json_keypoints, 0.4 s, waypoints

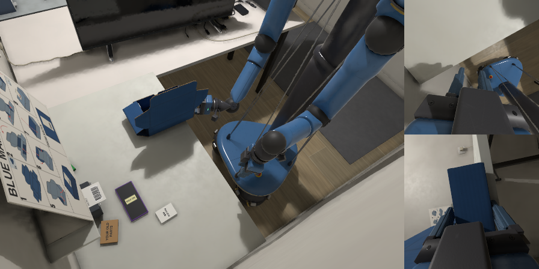R 515 -132 841, 94 -34 0, 0 0 -100, 85. L 456 289 945, 18 -10 -98, -51 -86 -1, 34. Base. Camera 858 576 1877, -29 -44 -85, -91 39 11
{"right": {"points": [402.4, -91.3, 840.1, 515.2, -131.9, 893.2, 515.6, -131.8, 787.8]}, "left": {"points": [434.5, 301.2, 1062.1, 442.2, 266.1, 944.4, 470.0, 312.5, 944.8]}, "base": [0.0, 0.0, 0.000]}

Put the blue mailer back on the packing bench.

{"right": {"points": [395.1, -88.7, 840.1, 508.0, -129.4, 897.3, 508.2, -128.9, 783.3]}, "left": {"points": [434.3, 301.0, 1062.1, 442.1, 265.9, 944.5, 469.9, 312.3, 944.9]}}
